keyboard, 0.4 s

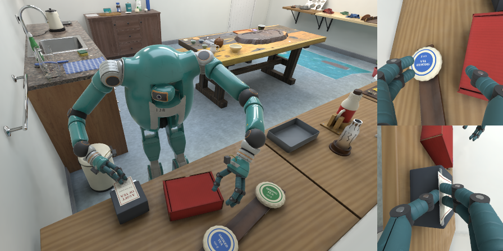R -261 719 535, 82 27 -50, 16 -95 -26, 0, tips 0 -7 145, 12 7 146, -12 9 146. L 137 653 431, -49 67 -56, -44 36 82, 79, tips 0 49 145, 12 -47 146, -12 -48 147. Base. Camera 797, 1 62 79, 100 -2 0

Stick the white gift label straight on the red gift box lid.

R> r50 w12 e1 l1 index 0 -1 0 L> s1
